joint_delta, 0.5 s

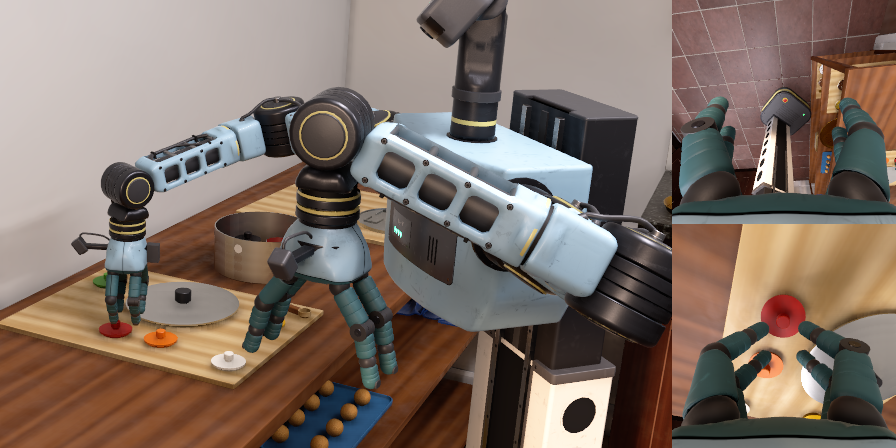R joints 65 80 -80 99 84 -76 130, 428 -434 831, 0 0 -100, -37 -93 0, 29, tips 18 -23 131, 19 23 131, -19 22 131, -19 -23 131. L joints 124 74 -97 107 -72 112 -15, 402 348 1107, -1 0 -100, 63 -78 0, 112, tips 19 66 131, 19 -66 131, -19 -66 131, -19 66 131. Torso joints 665. Base. Camera 765 1210 1536, -38 -87 -30, -92 38 6

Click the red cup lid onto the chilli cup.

R482488492484494527498501t500499499i500500499m500500500r500500500 B500500500
